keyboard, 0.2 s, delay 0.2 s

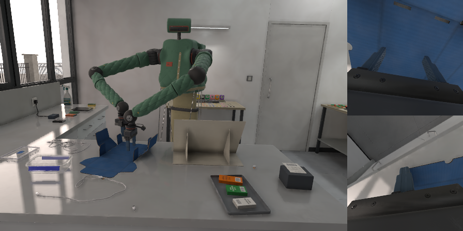R -364 537 1639, 0 100 0, 96 0 -29, 0. L -271 558 1451, 0 100 2, -23 2 -97, 86. Base. Camera 590, 1 23 97, 100 -2 0

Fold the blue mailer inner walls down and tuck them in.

R> d1 L> f10
